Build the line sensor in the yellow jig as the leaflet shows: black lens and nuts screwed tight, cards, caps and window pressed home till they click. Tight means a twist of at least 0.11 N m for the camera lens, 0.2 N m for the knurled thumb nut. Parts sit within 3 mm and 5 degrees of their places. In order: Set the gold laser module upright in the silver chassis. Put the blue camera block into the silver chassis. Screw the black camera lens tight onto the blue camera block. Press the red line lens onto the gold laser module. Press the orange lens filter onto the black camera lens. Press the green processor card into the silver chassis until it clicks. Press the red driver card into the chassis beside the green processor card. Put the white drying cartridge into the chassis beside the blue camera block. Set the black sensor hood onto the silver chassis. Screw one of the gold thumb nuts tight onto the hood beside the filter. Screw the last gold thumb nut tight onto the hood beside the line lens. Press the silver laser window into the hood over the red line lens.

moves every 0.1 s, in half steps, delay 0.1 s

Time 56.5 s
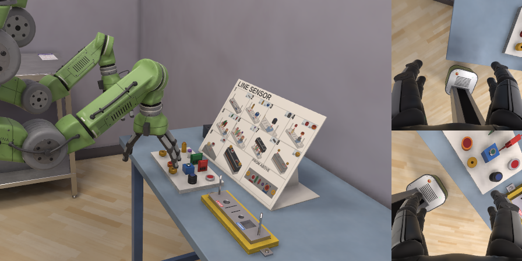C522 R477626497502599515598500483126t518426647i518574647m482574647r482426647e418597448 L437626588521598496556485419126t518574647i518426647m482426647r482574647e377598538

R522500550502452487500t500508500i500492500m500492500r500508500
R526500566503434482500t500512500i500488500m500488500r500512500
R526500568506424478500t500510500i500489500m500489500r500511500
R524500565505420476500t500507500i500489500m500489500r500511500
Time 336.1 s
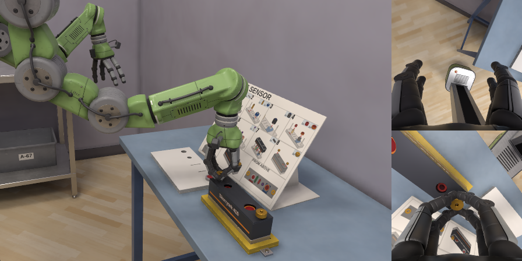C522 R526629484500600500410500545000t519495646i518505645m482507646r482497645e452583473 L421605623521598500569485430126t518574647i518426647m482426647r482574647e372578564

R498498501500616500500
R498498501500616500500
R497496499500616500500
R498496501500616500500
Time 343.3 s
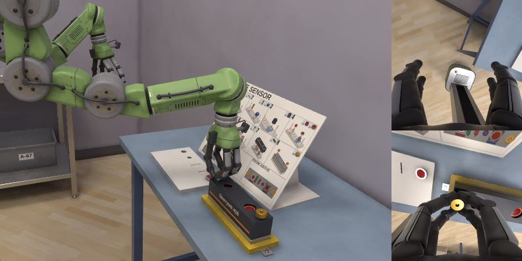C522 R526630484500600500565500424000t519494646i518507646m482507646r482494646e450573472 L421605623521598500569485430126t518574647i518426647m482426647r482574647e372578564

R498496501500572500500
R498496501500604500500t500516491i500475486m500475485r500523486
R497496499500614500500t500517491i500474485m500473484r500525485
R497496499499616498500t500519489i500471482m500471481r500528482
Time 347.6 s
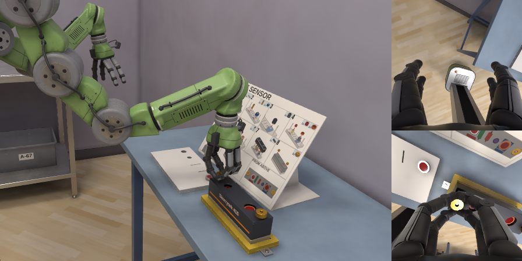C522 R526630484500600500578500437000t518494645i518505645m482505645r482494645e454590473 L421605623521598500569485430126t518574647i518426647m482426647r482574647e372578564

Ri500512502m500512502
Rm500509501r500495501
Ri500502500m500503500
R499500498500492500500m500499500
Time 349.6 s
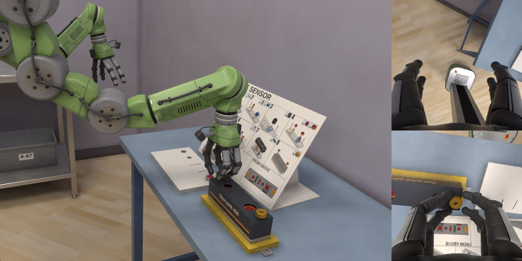C522 R526628485500600500436500577020t518483647i518518647m482518647r482483647e452583473 L421605623521598500569485430126t518574647i518426647m482426647r482574647e372578564

R497500499500384500500
R497498499500384500500
R497498499500384500500
R497498499500384500500
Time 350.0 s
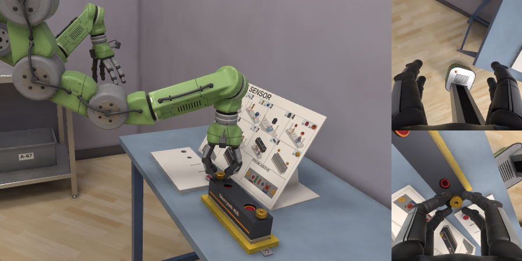C522 R526628485499600500400499501020t518483647i518518647m482518647r482483647e452580473 L421605623521598500569485430126t518574647i518426647m482426647r482574647e372578564

R497498499502384499500
R497500499502386499500
R499498498499384498500
R499500498499384498500
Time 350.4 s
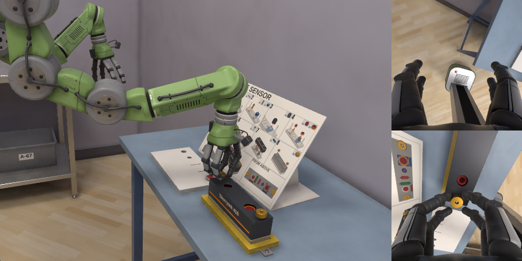C522 R526628485500600500435500424020t518483647i518518647m482518647r482483647e451577472 L421605623521598500569485430126t518574647i518426647m482426647r482574647e372578564

R498502501500386500500
R497504499500394500500
R497504499500432500500
hold
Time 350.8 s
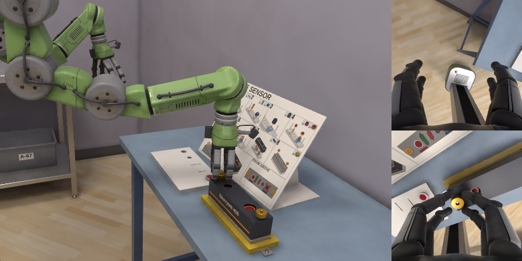C522 R526629485500600499513500401020t518483647i518518647m482518647r482483647e450574473 L421605623521598500569485430126t518574647i518426647m482426647r482574647e372578564

R499498498500496500500
hold
hold
hold
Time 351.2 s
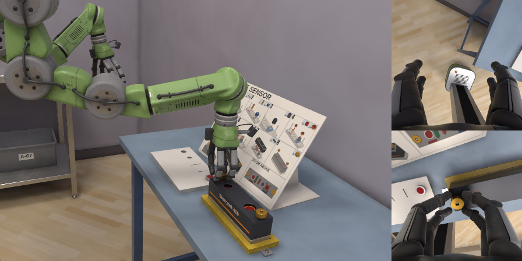C522 R526629484500600500524500403020t518483647i518518647m482518647r482483647e451574473 L421605623521598500569485430126t518574647i518426647m482426647r482574647e372578564

hold
hold
R498500501
hold
R499500498
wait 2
Rt500503500i500497500m500497500r500503500
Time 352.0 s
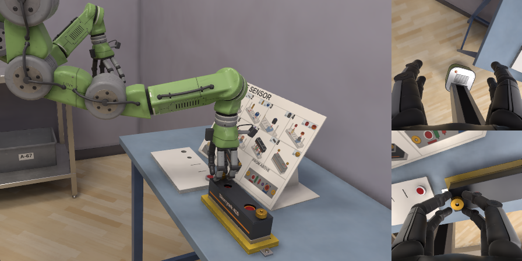C522 R526629484500600500524500403020t518483647i518518647m482518647r482483647e451574473 L421605623521598500569485430126t518574647i518426647m482426647r482574647e372578564

Rt500506500i500495500m500495500r500506500
Ri500495500m500495500
Rt500506500i500495500m500495500r500506500
Rt500505500i500495500m500495500r500506500
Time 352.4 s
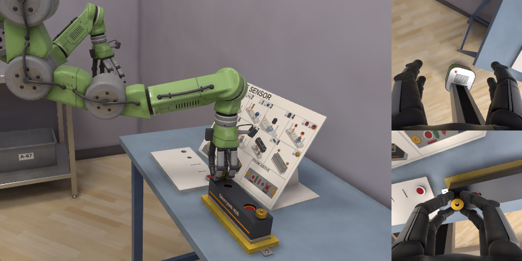C522 R526629484500600500524500403009t518488647i518513647m482513647r482488647e451574473 L421605623521598500569485430126t518574647i518426647m482426647r482574647e372578564

Rt500505500i500495500m500495500r500506500
R497498499500508500500t500505500i500495500m500494500r500506500
R497498499500548500500t500500499i500494500m500499500r500501500
R497500499500592500500t500506497i500492497m500491496r500509496
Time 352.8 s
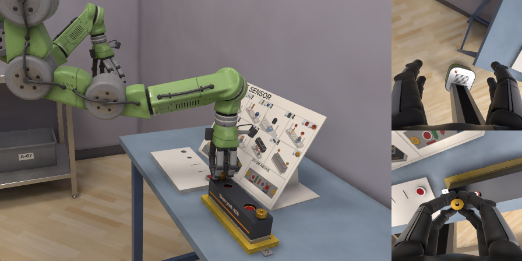C522 R526629484500600500517500401000t519493647i518509647m482509648r482493648e451574473 L421605623521598500569485430126t518574647i518426647m482426647r482574647e372578564

R497500499500612500500t500515492i500480489m500479488r500521488
R497500499500616500500t500524487i500470480m500468480r500532479
R497498499500616500500t500522487i500471480m500467478r500532478
R497496499499616498500
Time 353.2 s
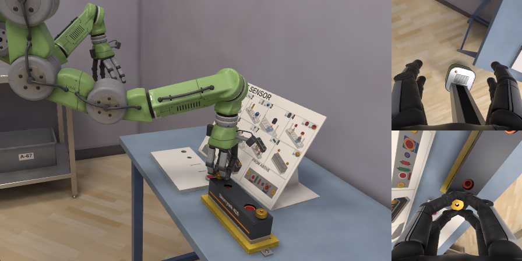C522 R527630484499600500439499420000t519496645i518503645m482505645r482498645e451577473 L421605623521598500569485430126t518574647i518426647m482426647r482574647e372578564

R498496501499616498500m500469480
R498496501502616499500
R497496499502614499500t499522486
R498496501500616500500t499523486m500468479
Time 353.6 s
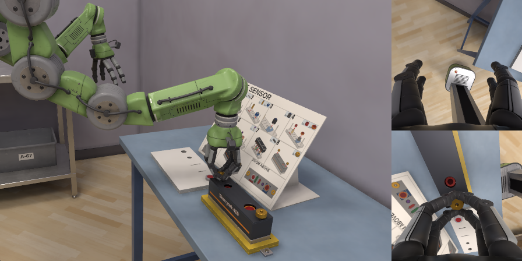C522 R527630484500600500400500495000t519496646i518503645m482506646r482499644e451580473 L421605623521598500569485430126t518574647i518426647m482426647r482574647e372578564

R498496501500616500500
R498496501500616500500
R498496501500614500500m500468478
R498496501500616500500
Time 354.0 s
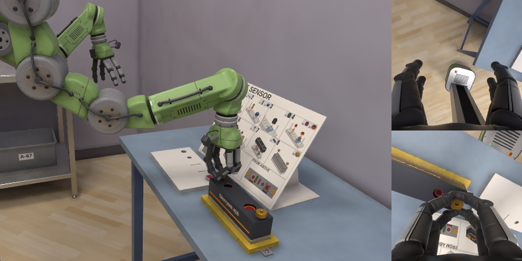C522 R527630484500600500431500572000t519495646i518503644m482506646r482499644e452583473 L421605623521598500569485430126t518574647i518426647m482426647r482574647e372578564

R498498501500616500500
R498498501500616500500
R498496501500616500500r500528481
R498498501502616499500
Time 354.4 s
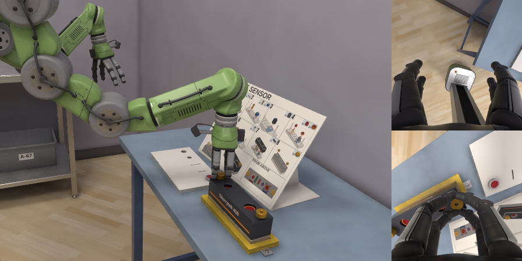C522 R527629484500600500511500599000t519494647i518503645m482506646r482500644e453586473 L421605623522598500569485430126t518574647i518426647m482426647r482574647e372578564

R498498501502614499500
R497498499500614500500m500466477
R498496501500616500500
R498496501500616500500
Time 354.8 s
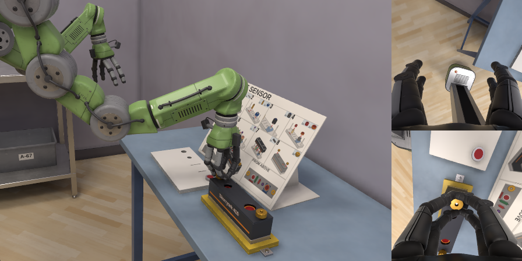C522 R527630484500600500582500557000t519494647i518503645m482507647r482500644e453588473 L421605623521598500569485430126t518574647i518426647m482426647r482574647e372578564

R496498500500616500500t499523486i500474483m500469480r500525484
R496498500500616500500t499524485i500473482m500467478r500526482
R497498502500616500500t499526485i500471481m500464476r500526482
R497498502500608500500
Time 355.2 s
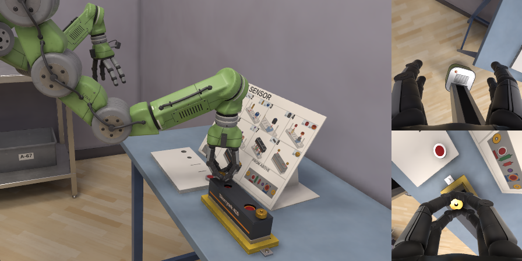C522 R527629484500600500597500475000t519494647i518503644m482510648r482503643e454589473 L421605623521598500569485430126t518574647i518426647m482426647r482574647e372578564

R495498503500570500500t499524485
R493498504500528500500t499525484m500461475
hold
hold
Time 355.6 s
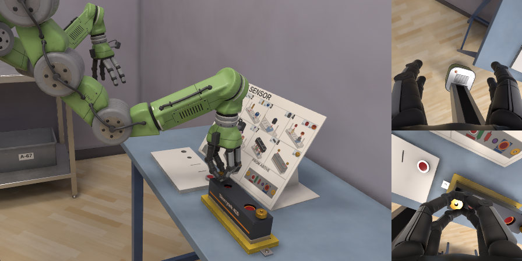C522 R527629484500600500578500437000t519494647i518501644m482511648r482503643e454590473 L421605623521598500569485430126t518574647i518426647m482426647r482574647e372578564

hold
Rt499526484i500473482m500462476r500524483
Rt499516490i500484490m500473484r500513491
Rt499496497i500507500m500496495r500489501
Rt499483500i500523503m500514499r500472504
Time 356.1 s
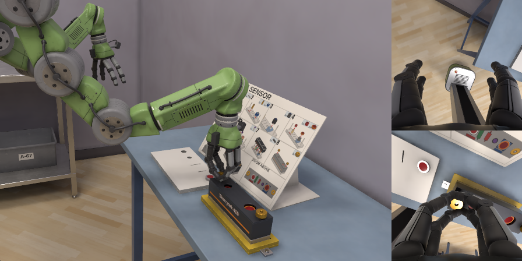C522 R527629484500600500578500437000t519493647i518502644m482511648r482503643e454590473 L421605623521598500569485430126t518574647i518426647m482426647r482574647e372578564

Rt499483500i500525504m500516500r500472505
Rt500486501i500523503m500514501r500472505
Ri500510501r500487501
Ri500503500r500496500
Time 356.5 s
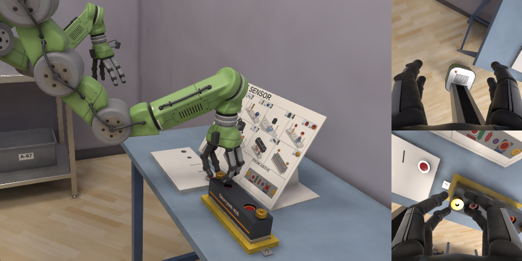C522 R526629485500600500578500437033t518475647i518524647m482524647r482476647e454590473 L421605623521598500569485430126t518574647i518426647m482426647r482574647e372578564

R499498498500492500500r500501500
R497494499502458499500
R496492500502420499500
R496494500499404498500
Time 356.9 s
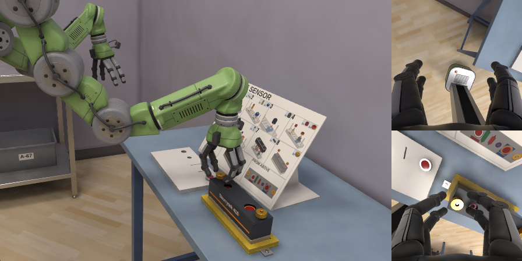C522 R526629485500600500585500448039t519473647i518528647m482527647r482472647e454590473 L421605623521598500569485430126t518574647i518426647m482426647r482574647e372578564

R498496501499400498500
R498498501500400500500
R499498498500398500500
R507498496500398500500
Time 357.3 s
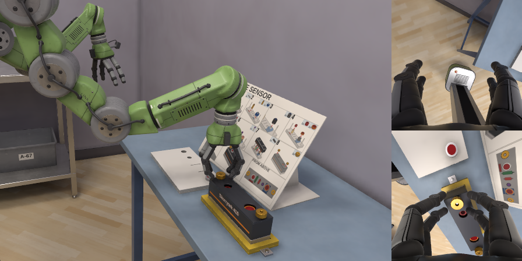C522 R526628485501600500598499519039t519473647i518528647m482527647r482473647e453589473 L421605623522598500569485430126t518574647i518426647m482426647r482574647e372578564

R512500493498400501500
R518498492500400500500
R517498493500406500500
R509502495500440500500
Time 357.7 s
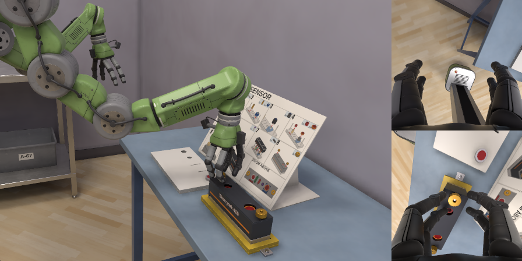C522 R529628484500600500558500581039t519473647i518528647m482527647r482473647e455586473 L421605623522598500569485430126t518574647i518426647m482426647r482574647e372578564

R501504497
R497502499
hold
hold
